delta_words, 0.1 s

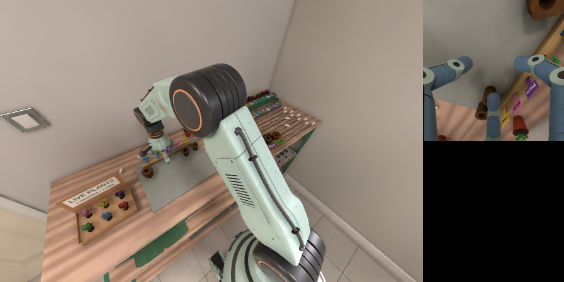R -227 552 425, 1 100 0, -50 0 87, 58, tips 0 -37 147, 32 18 147, -32 19 147. Base. Head -33 46. Camera 1535, 0 72 69, 100 0 0

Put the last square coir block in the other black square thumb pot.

R left 49 down 1 near 17 tipnear 1 ccw 1 open 1t500500500i499500500m500500500 B500500500
